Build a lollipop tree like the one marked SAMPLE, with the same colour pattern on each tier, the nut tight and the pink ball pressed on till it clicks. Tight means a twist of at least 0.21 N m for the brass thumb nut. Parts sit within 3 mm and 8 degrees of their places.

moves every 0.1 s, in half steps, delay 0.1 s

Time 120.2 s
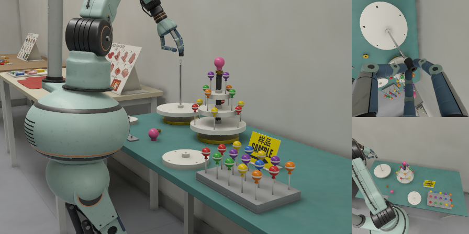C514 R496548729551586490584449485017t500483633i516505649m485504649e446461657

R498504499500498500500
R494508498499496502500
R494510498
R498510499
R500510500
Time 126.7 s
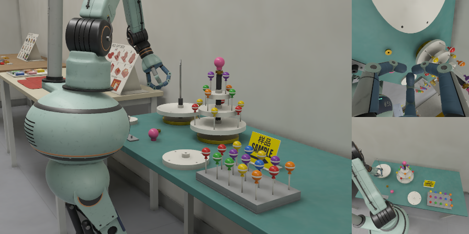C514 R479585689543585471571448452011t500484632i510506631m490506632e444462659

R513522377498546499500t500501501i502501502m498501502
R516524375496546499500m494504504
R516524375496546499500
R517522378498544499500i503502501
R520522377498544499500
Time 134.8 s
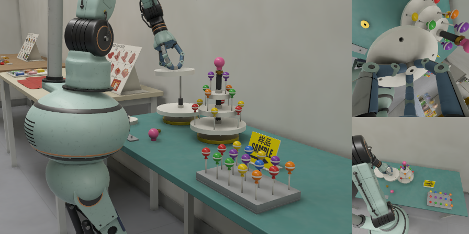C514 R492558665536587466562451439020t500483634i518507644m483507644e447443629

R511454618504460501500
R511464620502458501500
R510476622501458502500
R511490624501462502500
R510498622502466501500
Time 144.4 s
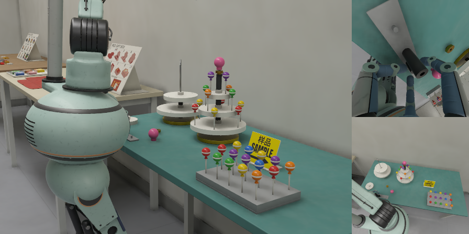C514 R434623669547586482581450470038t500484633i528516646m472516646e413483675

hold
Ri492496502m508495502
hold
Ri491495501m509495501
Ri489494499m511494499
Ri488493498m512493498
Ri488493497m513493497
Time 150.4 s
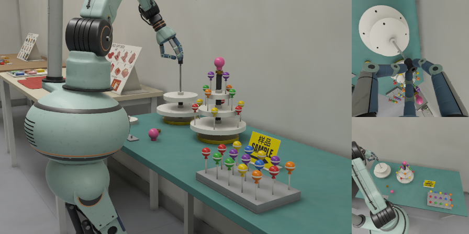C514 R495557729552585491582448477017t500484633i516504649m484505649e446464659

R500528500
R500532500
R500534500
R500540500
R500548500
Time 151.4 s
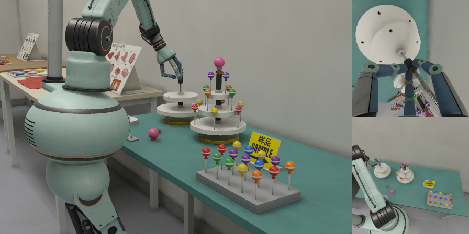C514 R495580729552585491582448477017t500484633i516504649m484505649e448474667

R500540500
R498528499
R498516499
R500510500
hold
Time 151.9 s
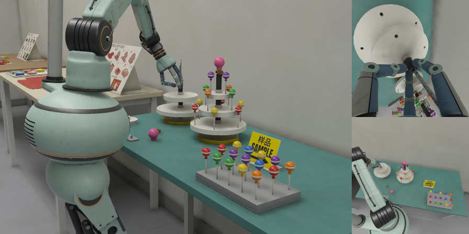C514 R495589729552585491582448477017t500484633i516504649m484506649e449479670

hold
Ri506504500m494504500
Ri508505499m492505499
Ri508505499m492505499
Ri509506499m490506499
Ri507506500m493506500
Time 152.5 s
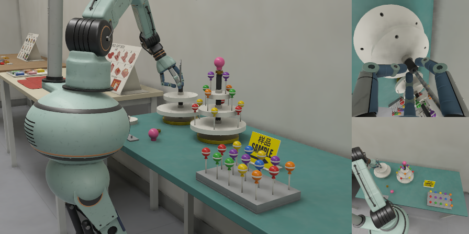C514 R495589729552585491582448477027t500484633i522508648m478510648e449480671

Ri504505499m497504499
Ri501504499
Rm500501499
hold
Rm500501500
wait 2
R487486502t500489503i500500486m500500486
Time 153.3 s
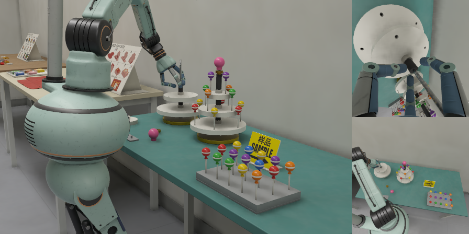C514 R495589729552585491582448477038t500484633i528516647m472516647e449480671

R473470507t500488500
R460456509i499500489m500500489
R448448508500498500500t500497498i494497497m505497497
R430452504498488499500i489494499m512494499
R415468498498478499500t500502499i489494500m511494500
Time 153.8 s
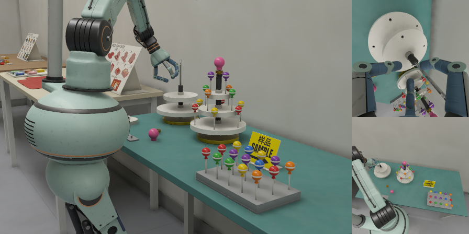C514 R486580730552585492582448478041t500473634i525514633m475514633e444474668

R413496491498466499500t500506500i494496500m509495500
R419524485498458499500t500513500i495497500
R427542481499454498500t500508500i499499500m501499500
R431550478499452498500t500503497i492495495m508495495
R436554477496452499500t500503500i498499500m501499500
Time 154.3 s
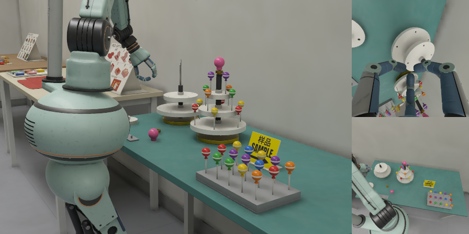C514 R464581728554584509584446507016t500483633i514508633m487508633e433465664

R436556475496452499500t500504498i494497497m506496496
R440554476498454499500t500510494i489494491m511493491
R440552476500454500500t500501501i502501502m498502502
R442552477500456500500i505503504m494504504
R446550478500462500500
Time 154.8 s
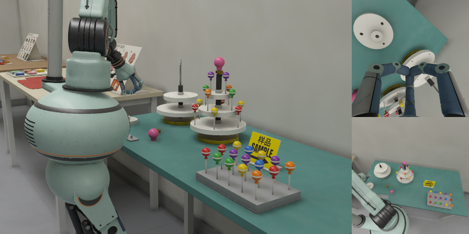C514 R447596722547583530571444544001t500489629i507503629m494502628e426467665

R449546481500472500500
R460536486500484500500t500499500
R477520493
R494506498500498500500
hold
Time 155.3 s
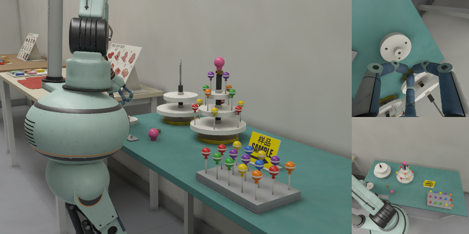C514 R435607718540583540559444558012t500486633i512507632m488507632e420472669

hold
hold
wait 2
Ri503502505m498501505
Ri508505506m493504506
Ri508505506m493504506
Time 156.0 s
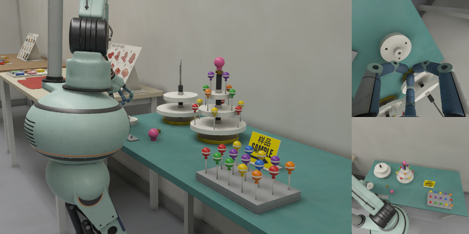C514 R435607718540583540559444558014t500486633i513508635m486508635e420472669

Ri508504506m492505506
Ri506503505m494504505
Ri505503505m495503505
Ri505503504m495503504
Ri504503503m496502503
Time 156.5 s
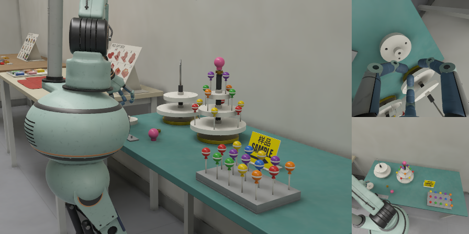C514 R435606718540583540559444558031t500486633i524514644m476514644e420472669

hold
hold
hold
hold
R499516498500510500500
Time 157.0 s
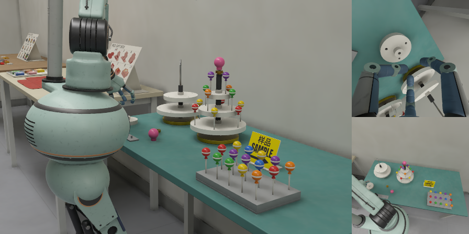C514 R435607718540583540559444558035t500486633i527516646m473515646e420472669

R495532496500520500500
R495538496498522499500
R497538497498520499500
R499544498500512500500
R500550500
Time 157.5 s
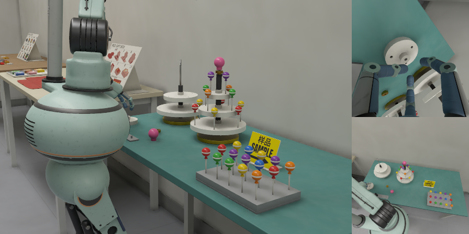C514 R435615717546583532568444548035t500486633i527516646m473515646e417480674

R501540502
R503526503
R506516502
R506510502
R503508503
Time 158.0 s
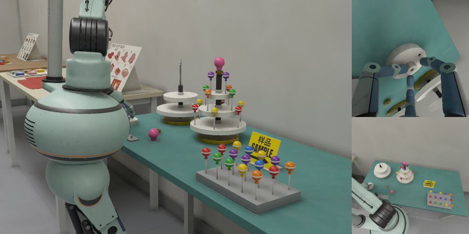C514 R435624717546583532568444548035t500486633i527516646m473515646e416488678

hold
R500502500
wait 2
Ri492495502m508495502
Ri483490494m517491494
Ri482489492m518490492
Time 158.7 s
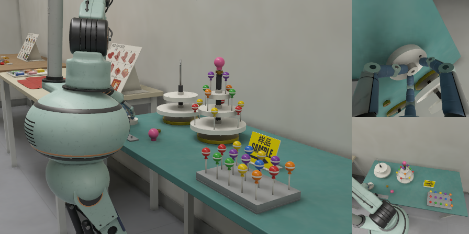C514 R436625717546583532568444548030t500486632i524514647m477513647e417489679

Ri483490491m517490491
Ri483491490m517491490
hold
hold
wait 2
R500488500
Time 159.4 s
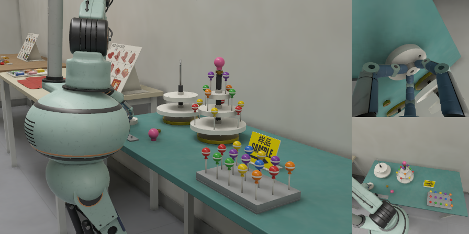C514 R436625717546583532568444548020t500485632i517509644m482509644e417489679

R500470500500502500500
R504454501500504500500
R510444501500504500500
R518440501500508500500
R522444502499510502500
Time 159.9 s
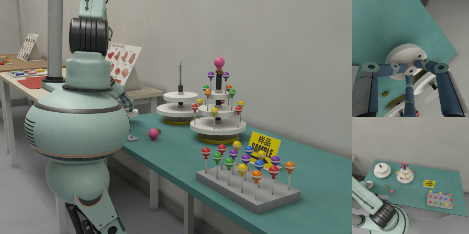C514 R437614717546583531569445546020t500483634i517507644m482507644e418481675

R515466500
R506490500498504499500
hold
hold
R516474501500508500500
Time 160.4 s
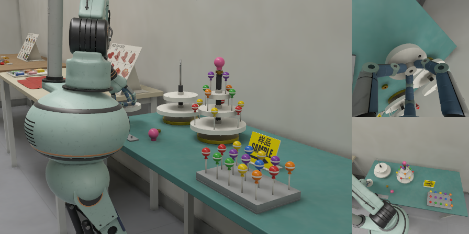C514 R440608718547584528572445543020t500483634i517507644m482507644e420475671

R535444502499516502500
R549424502499522504500
R558416502499526504500
R564406502497528503500
R568400503497530503500
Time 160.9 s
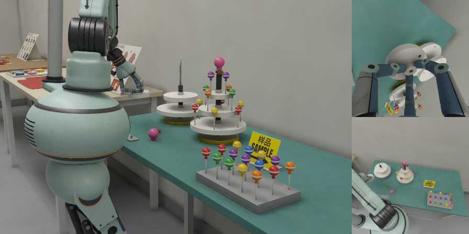C514 R452590718549585518580448529020t500483634i517507644m482507644e427464663

R570400504499532504500
R572400504499532504500
R572402504499532504500
R575404507499532504500
R581412513499532504500
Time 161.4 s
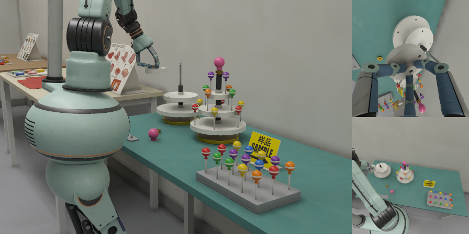C514 R471563718547588503588452505020t500483634i517507644m482507644e436453651

R586428519499532504500
R583456529499524502500
R577480535500516500500
R563498533500510500500
R546504528
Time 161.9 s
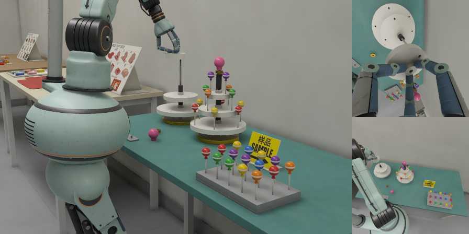C514 R493549725544590492588456485020t500483634i517507644m482507644e446457653

R523504515501502498500
R507500504
hold
hold
hold
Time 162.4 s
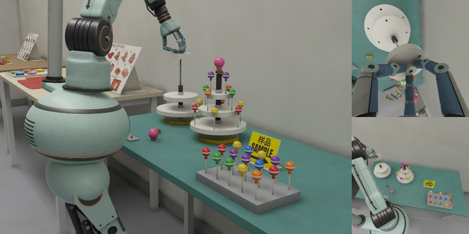C514 R497550728544590492588455484020t500483634i517507644m482507644e449462657

R500504500502500499500
R498508499
R498508499
R500510500
R500512500
